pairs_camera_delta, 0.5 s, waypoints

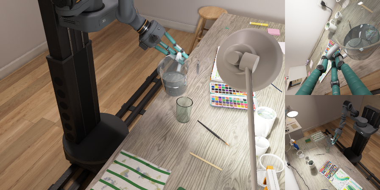R 168 -154 1262, 77 55 31, -39 80 -46, 22. Base. Camera 1674, 0 -78 -62

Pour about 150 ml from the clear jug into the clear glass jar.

position x=+35 y=-17 z=+72 rotation rx=+10.5 ry=-4.9 rz=-8.5 grip=-22
